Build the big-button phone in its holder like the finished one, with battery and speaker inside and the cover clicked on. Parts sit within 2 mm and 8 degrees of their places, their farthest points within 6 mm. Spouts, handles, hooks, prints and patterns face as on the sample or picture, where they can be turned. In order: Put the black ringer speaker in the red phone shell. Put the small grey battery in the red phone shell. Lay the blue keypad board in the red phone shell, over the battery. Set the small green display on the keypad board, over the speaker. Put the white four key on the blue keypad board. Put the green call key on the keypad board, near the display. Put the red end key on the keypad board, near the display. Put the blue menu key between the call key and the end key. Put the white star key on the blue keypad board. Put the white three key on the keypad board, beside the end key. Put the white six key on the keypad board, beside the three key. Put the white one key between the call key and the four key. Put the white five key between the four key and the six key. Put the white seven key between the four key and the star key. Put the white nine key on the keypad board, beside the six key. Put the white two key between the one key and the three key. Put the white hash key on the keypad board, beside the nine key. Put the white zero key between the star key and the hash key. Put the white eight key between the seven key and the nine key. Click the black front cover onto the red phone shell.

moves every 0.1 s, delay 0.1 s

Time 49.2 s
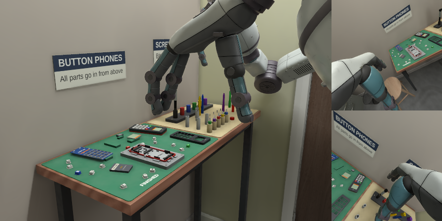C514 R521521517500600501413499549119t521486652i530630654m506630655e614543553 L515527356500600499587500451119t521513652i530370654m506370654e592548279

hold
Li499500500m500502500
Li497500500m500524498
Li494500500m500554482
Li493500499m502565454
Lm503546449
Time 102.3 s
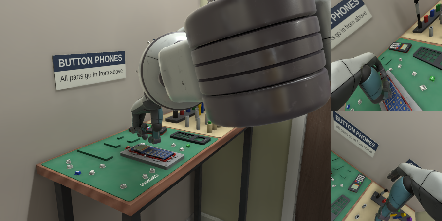C514 R521521517500600501413499549119t521486652i530630654m506630655e614543553 L487577447500600499560500420006t524461634i526423635m509446593e522505314

L520500516500538499500t500499500m500500501
L519501515501538499500t500496500
L519503515501538499500t500495500
L518504515500537499500t500499499i500501499
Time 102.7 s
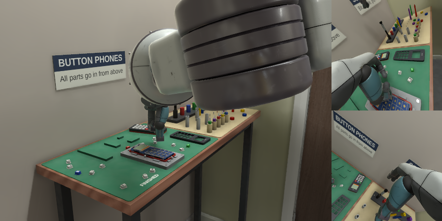C514 R521521517500600501413499549119t521486652i530630654m506630655e614543553 L495577452499600499511500401005t524461633i527425636m509446593e520502318

L517504514500533499500t500498499i500503499m500500498
L514504511500527499500t500498500i500501500m500499500e491506521
L510505507500518499500t500499500i500501500m500499500e493504517
L506504505500511499500t500499500i500499500m500500501
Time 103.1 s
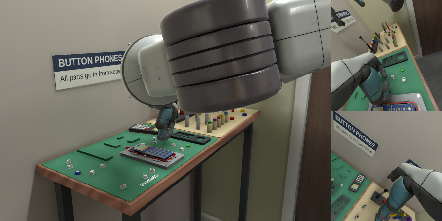C514 R521521517500600501413499549119t521486652i530630654m506630655e614543553 L501579457499600500469500405002t524459633i527427635m509445592e516505326

Lt500499500i500499500
hold
hold
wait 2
L504504501
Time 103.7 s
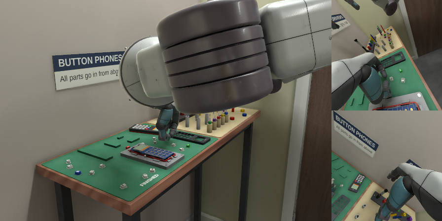C514 R521521517500600501413499549119t521486652i530630654m506630655e614543553 L502580458500600500463500407002t524458633i527426635m509446593e515506329

L508508503
L509511504
L508511504
L505511502
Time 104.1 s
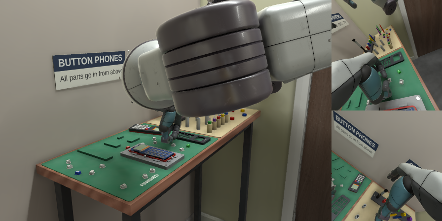C514 R521521517500600501413499549119t521486652i530630654m506630655e614543553 L504582459500600500463500407002t524458633i527426635m509446593e515507329

L503510501
L501507500
L501505500
L500504500
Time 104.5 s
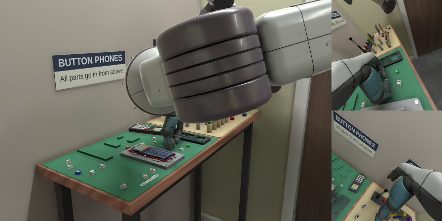C514 R521521517500600501413499549119t521486652i530630654m506630655e614543553 L506586460500600500464500407002t524458633i527426635m509446593e515509330

L500503500
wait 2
Li500499501
Li500499502
Li499498502
hold
Li499498502
L500501500
L500498500
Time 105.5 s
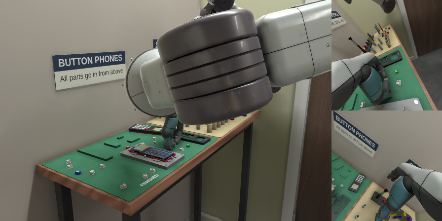C514 R521521517500600501413499549119t521486652i530630654m506630655e614543553 L506587460500600500464500407001t524458633i527426635m509446593e515509330

L500497500t500497500i500502501
Lt500495500i501505500
Li501506499
Lt500500501i500503499
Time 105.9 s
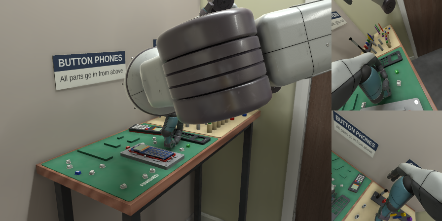C514 R521521517500600501413499549119t521486652i530630654m506630655e614543553 L506586460500600500464500407000t524455633i527428636m509446593e515509330

Lt500499499m500500499
Lt501496497i501504497m500500496
Lt501495497i501505497
Lt501494497m500500496
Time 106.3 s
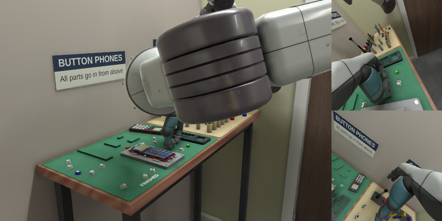C514 R521521517500600501413499549119t521486652i530630654m506630655e614543553 L506586460500600500464500407000t524456633i527429636m509446590e515509330

Lm500500496
Lm500500496
Lm500500496
hold
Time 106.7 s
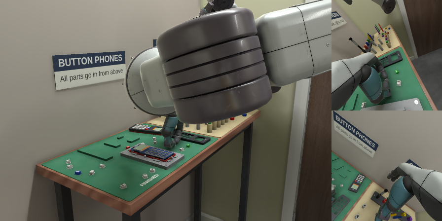C514 R521521517500600501413499549119t521486652i530630654m506630655e614543553 L506586460500600500464500407000t524456633i527429636m509445585e515509330

Li501505498m500500496
hold
L500498500m500500496
L500496500
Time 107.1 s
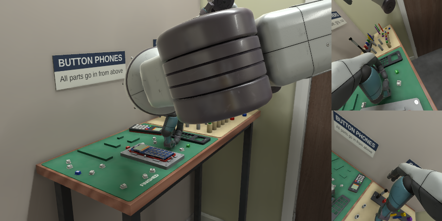C514 R521521517500600501413499549119t521486652i530630654m506630655e614543553 L506586460500600500464500407000t524456633i527429636m509445581e515509330

L500493500m500499498
L499490498e499492499
L496486492500501500500
L492483484500502500500
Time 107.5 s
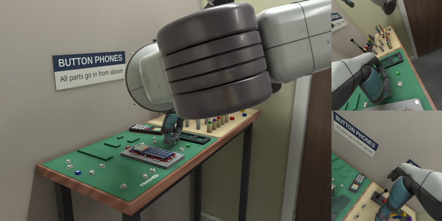C514 R521521517500600501413499549119t521486652i530630654m506630655e614543553 L506583459500600500463500407000t524456633i527429636m509444578e515507330

L485485468500504500500
L479489455499505500500
L476495449499505499500e514492470
L478498454500505499500e513492474
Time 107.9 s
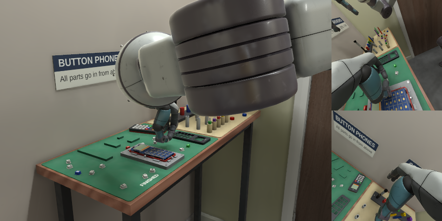C514 R521521517500600501413499549119t521486652i530630654m506630655e614543553 L499577445499600499458499409000t524456633i527429636m509444578e518504321

L483502467500504500500
L489504479499503500500
L495504491
hold
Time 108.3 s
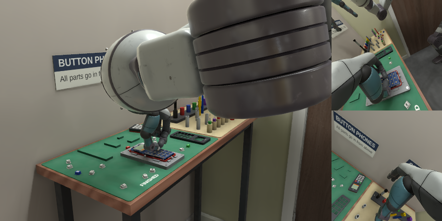C514 R521521517500600501413499549119t521486652i530630654m506630655e614543553 L493578433500600500454500411000t524456633i527429636m509444578e522502313

hold
hold
hold
L499502498
L498505497
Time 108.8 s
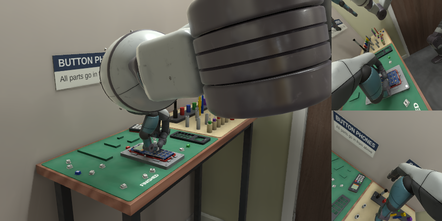C514 R521521517500600501413499549119t521486652i530630654m506630655e614543553 L493578433500600499454499411000t524456633i527429636m509444578e522502313

L498507497
L499507498
L500505499
L500503500
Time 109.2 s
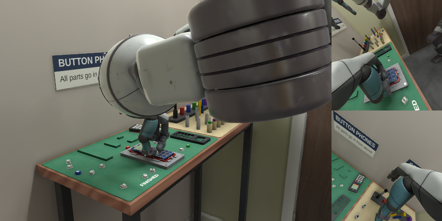C514 R521521517500600501413499549119t521486652i530630654m506630655e614543553 L492581432500600499454499411000t524456633i527429636m509444578e523503313

L500501500
Lt501495498i500504498
Lt500498499i500501499
Lt500501500i500499500
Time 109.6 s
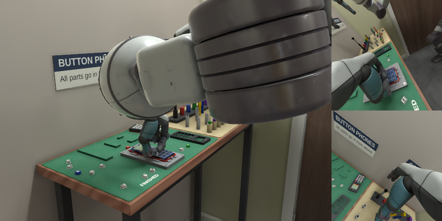C514 R521521517500600501413499549119t521486652i530630654m506630655e614543553 L493581432500600499454499411000t524456633i527429636m509444578e523504313

hold
Lt500502500i500499500
Lt500501500i500498500m500501505
Lt500499500m500500507
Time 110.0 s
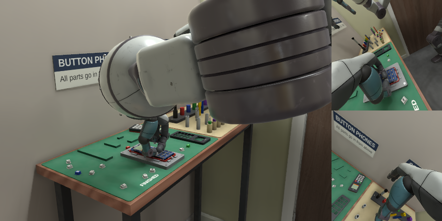C514 R521521517500600501413499549119t521486652i530630654m506630655e614543553 L493581432500600499454499411001t524457633i527428636m509444579e523504313

Li500499500m500500507
L500499500m500500508
L500497500m500500507
L500495500m500501505
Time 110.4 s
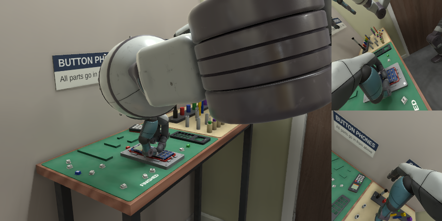C514 R521521517500600501413499549119t521486652i530630654m506630655e614543553 L493581432500600499454499411000t524456633i527427636m509445589e523503313

L500492500
L502492502500502500500m500500501
L504493505500506500500
L509495511500514500500
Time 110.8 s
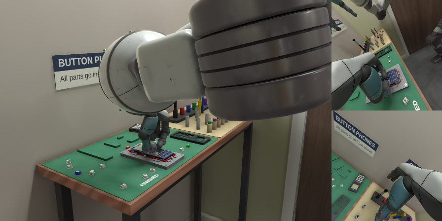C514 R521521517500600501413499549119t521486652i530630654m506630655e614543553 L493578432500600499452499412000t524456633i527427636m509446592e523503313

L515495518500523500500e485503527
L520497524500530500500e480503538
L522498528500535500500
L524500529499537500500
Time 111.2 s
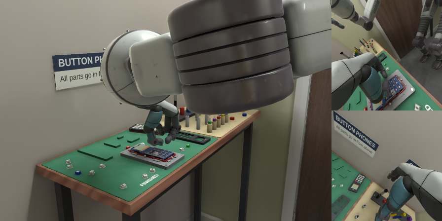C514 R521521517500600501413499549119t521486652i530630654m506630655e614543553 L499576439499600500426499433000t524456633i527427636m509446593e518504322

L525500530499538499500
L525502530499538499500e482505557
L525503530499538500500e484503559
L523505528499535500500e488503554
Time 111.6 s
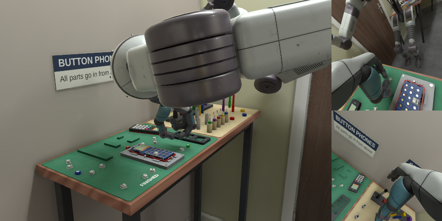C514 R521521517500600501413499549119t521486652i530630654m506630655e614543553 L509577451500600500402500479000t524456633i527427636m509446593e510507343

L520506524499530500500e491503550
L515506519499523500500
L510506512500516500500
L506505506500509500500
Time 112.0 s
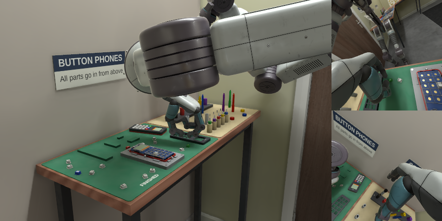C514 R521521517500600501413499549119t521486652i530630654m506630655e614543553 L516579460500600499402500518000t524456633i527427636m509446593e506508362

L503503502
hold
L500500500
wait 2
L501504497
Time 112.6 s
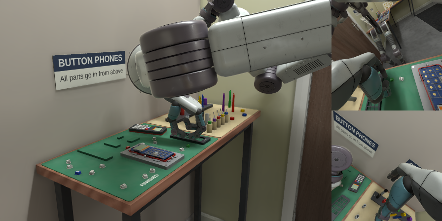C514 R521521517500600501413499549119t521486652i530630654m506630655e614543553 L517580461500600499403500523000t524456633i527427636m509446593e506509366

L502508493
L503511492
L502511493
L501511496
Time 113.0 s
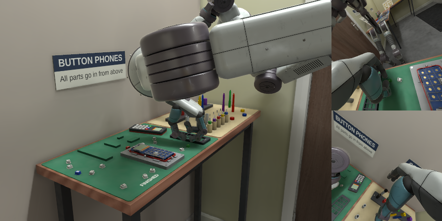C514 R521521517500600501413499549119t521486652i530630654m506630655e614543553 L518582459500600499403500523000t524456633i527427636m509446593e507510364

L500509497
L500507499
L500505500
L501504500
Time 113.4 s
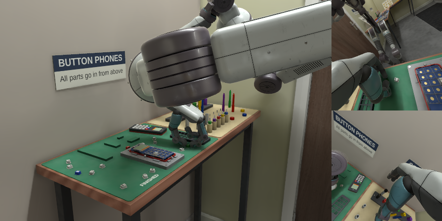C514 R521521517500600501413499549119t521486652i530630654m506630655e614543553 L518586458500600499403500523000t524456633i527427636m509446593e507512363

L500503500
hold
hold
Li499499501
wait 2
L500500500
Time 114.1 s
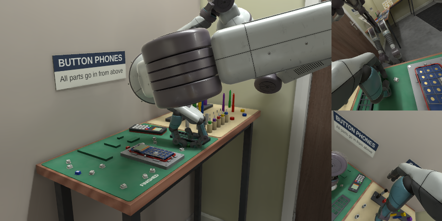C514 R521521517500600501413499549119t521486652i530630654m506630655e614543553 L518587458500600499403500523000t524456633i527427635m509446593e507513363

L500498500t500498500i500501501
Lt500495500i500504501
L500498500i501505500
L500499500t500501500i500503500
Lt501499499i501502498
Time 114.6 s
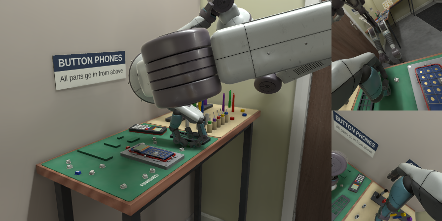C514 R521521517500600501413499549119t521486652i530630654m506630655e614543553 L518586458500600499403500523000t524454634i527429637m509446593e507512363

Lt501496497i501504497m500500496
Lt501495497
Lt501494497i501505497m500500496
Lm500500496
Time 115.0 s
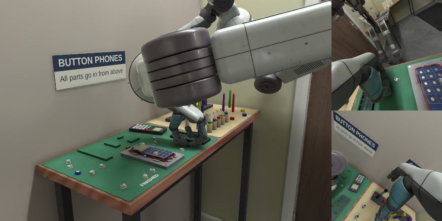C514 R521521517500600501413499549119t521486652i530630654m506630655e614543553 L518586458500600499403500523000t524454633i527430636m509445589e507512363

Lm500500496
Lm500500496
hold
L500499500m500500496
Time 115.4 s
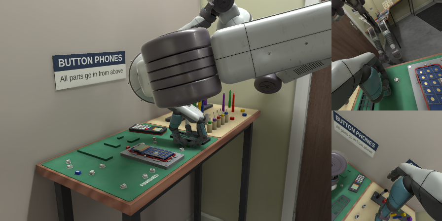C514 R521521517500600501413499549119t521486652i530630654m506630655e614543553 L518586458500600499403500523000t524454633i528430636m509445585e507512363

L500497500
L500494500m500500496
L500492500e498492501
L497489498500501500500
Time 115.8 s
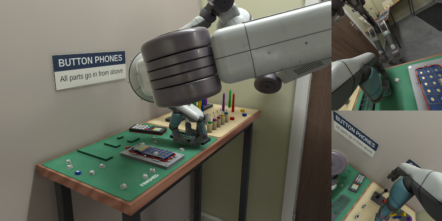C514 R521521517500600501413499549119t521486652i530630654m506630655e614543553 L518585458500600499403500523000t524454633i528430636m509445580e507512362

L492486494500502500500
L482485487500504500500
L470487478500507500500
L460490471500509500500e500490487
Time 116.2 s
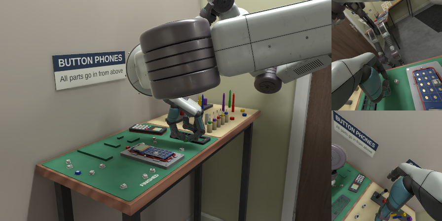C514 R521521517500600501413499549119t521486652i530630654m506630655e614543553 L515580455500600500403500525000t524454633i528430636m509445579e507508361

L454494467499510500500e500488488
L455497468499510501500e500489490
L461500472499509501500e500493493
L470503478499507501500e500496495
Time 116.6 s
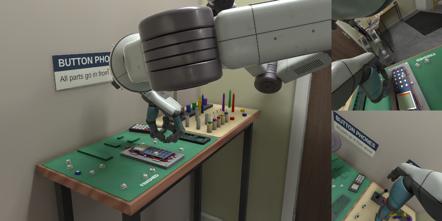C514 R521521517500600501413499549119t521486652i530630654m506630655e614543553 L498577443500600500407500538000t524454633i528430636m509445579e507504356

L479504485499505501500
L489504492
L496503497500502501500
L499501499
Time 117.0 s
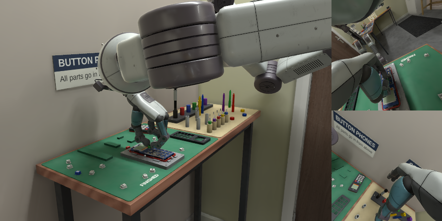C514 R521521517500600501413499549119t521486652i530630654m506630655e614543553 L489578436500600499410500544000t524454633i528430636m509445579e507504354

hold
hold
hold
L499503500
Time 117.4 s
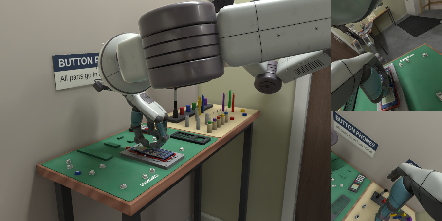C514 R521521517500600501413499549119t521486652i530630654m506630655e614543553 L488578436499600500411499545000t524454633i528430636m509445579e507504354

L498505500
L498507499
L498506500
L499505500
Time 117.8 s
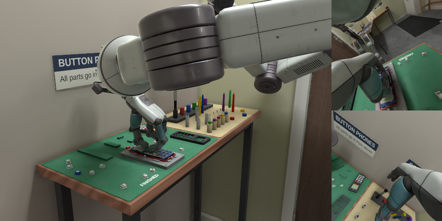C514 R521521517500600501413499549119t521486652i530630654m506630655e614543553 L488580436499600499411500545000t524454633i528430636m509445579e507504354

L500503500
hold
Lt501496498i500504498m500499500
Lt500499499i500501499
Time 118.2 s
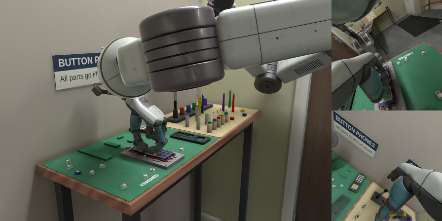C514 R521521517500600501413499549119t521486652i530630654m506630655e614543553 L488581436499600499411500545000t524454633i528430636m509445579e507505355

Lt500501500i500499500m500501500
Lm500501500
hold
L500501500
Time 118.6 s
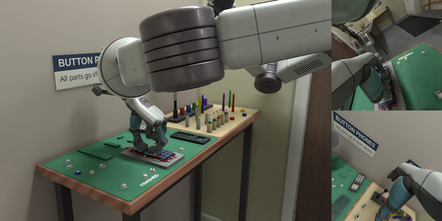C514 R521521517500600501413499549119t521486652i530630654m506630655e614543553 L488581436499600499411500545000t524455633i528430635m509446579e507505355

hold
Li500498501
hold
hold
hold
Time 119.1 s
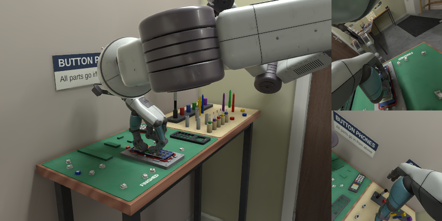C514 R521521517500600501413499549119t521486652i530630654m506630655e614543553 L488581436499600499411500545000t524455633i528429635m509446579e507505355

Li500498501
hold
L500500500i499497501
L500498500
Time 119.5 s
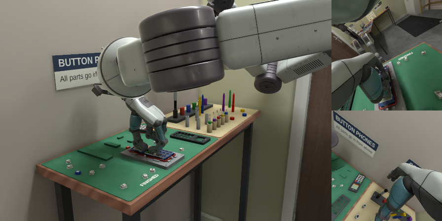C514 R521521517500600501413499549119t521486652i530630654m506630655e614543553 L488581436499600499411500545000t524455633i528429635m509446579e507505355

L500495500
L500492500i500499501
L499491501500497500500t500503500i500498500m500500506
L497493503500493500500i500499499m500501508
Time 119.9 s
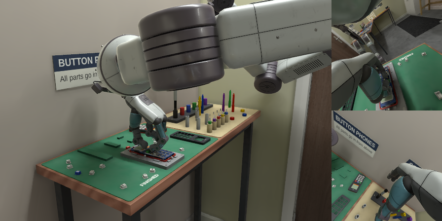C514 R521521517500600501413499549119t521486652i530630654m506630655e614543553 L488579436499600500411499545000t524455633i527426636m509446579e507504354

L492496507500485499500m500500510
L487497511500476500500m500500508e500501501
L482498515500467500500
L480499517500462500500e501501497
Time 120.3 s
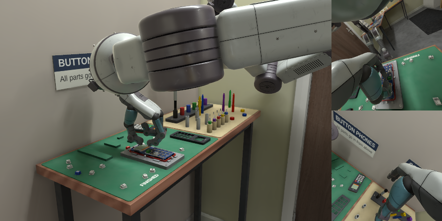C514 R521521517500600501413499549119t521486652i530630654m506630655e614543553 L484577439499600499402499522001t524458633i527425635m509446591e507505355

L479501518501459500500m500499501e501503494
L478501519501459501500e502502490
L479502518501459501500e503504487
L479502519501459500500e504504486
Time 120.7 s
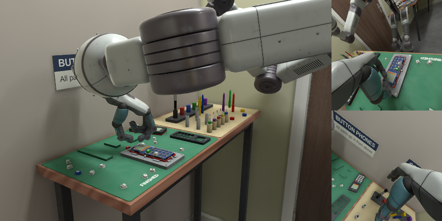C514 R521521517500600501413499549119t521486652i530630654m506630655e614543553 L476577447500600498406499466002t524458633i527425635m509445592e507505353

L480503517501461500500e504503485
L482505515502466501500e504503485
L486506511502474501500e504502486
L491506507501482501500
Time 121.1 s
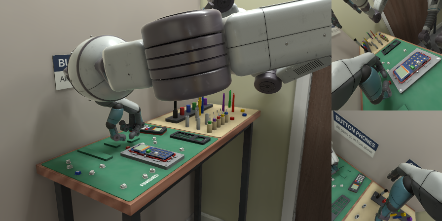C514 R521521517500600501413499549119t521486652i530630654m506630655e614543553 L468579454500600498434499425002t524458633i527425635m509445592e508506349

L495505504501490501500
L498502502501496501500
hold
hold
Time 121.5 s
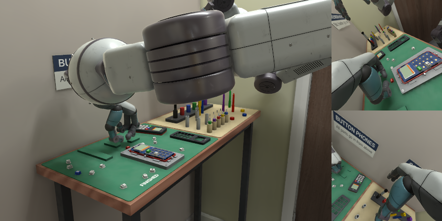C514 R521521517500600501413499549119t521486652i530630654m506630655e614543553 L466580455500600499444499417002t524458633i527425635m509445592e509507347

hold
hold
L504504499
L507508498
L508510498
